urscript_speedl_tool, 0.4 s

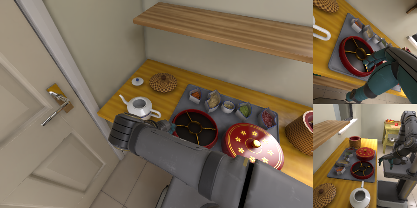R 15 449 213, 0 100 0, 78 0 63, 67, tips 13 1 105, 18 80 106, 3 82 105. Base. Camera 1439, 0 78 62, 100 0 0

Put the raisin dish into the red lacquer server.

speedl(in_tool([-0.042, 0.149, 0.023, 0.00, 0.00, 0.43]), a=5)
rq_move(24)
set_thumb([0.000, 0.000, 0.000])
set_index([0.000, 0.000, 0.000])
set_middle([0.000, 0.000, 0.000])
set_base([0.000, 0.000, 0.000])
